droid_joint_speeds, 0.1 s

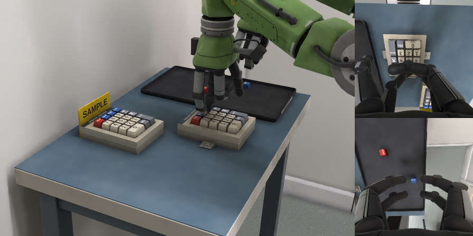R joints 3 -24 44 88 138 122 -135, 444 -215 61, 14 0 -99, -1 -100 0, 24, tips 18 -20 131, 18 20 131, -18 20 130, -18 -20 131. L joints -22 -11 33 88 124 144 55, 415 59 63, -3 0 -100, 1 100 0, 44, tips 18 -29 102, 18 -90 138, -18 -7 148, -18 7 148. Torso joints 819. Base. Camera 126 842 452, 38 -81 -44, -90 -44 2

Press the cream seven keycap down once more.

[0.00, 0.03, -0.01, -0.03, 0.01, -0.01, 0.00, 0.81, 0.000, 0.000, 0.000, 0.000, 0.000, 0.000, 0.000, 0.000, 0.000, 0.000, 0.000, 0.000, 0.01, 0.08, -0.20, -0.01, 0.18, -0.23, 0.17, 0.65, 0.000, 0.000, 0.010, 0.000, 0.000, 0.000, 0.000, 0.000, 0.000, 0.000, 0.000, 0.000, 0.001, 0.000, 0.000, 0.00]
